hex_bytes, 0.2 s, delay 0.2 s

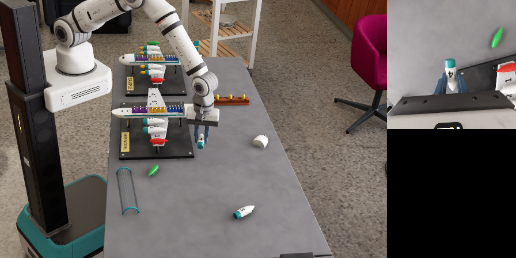R 76 963 1382, 0 100 0, -100 0 9, 22. Base. Camera 1073, 3 55 83, 100 -5 0

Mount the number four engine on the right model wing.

62EA2E794816809B06FFF800800800
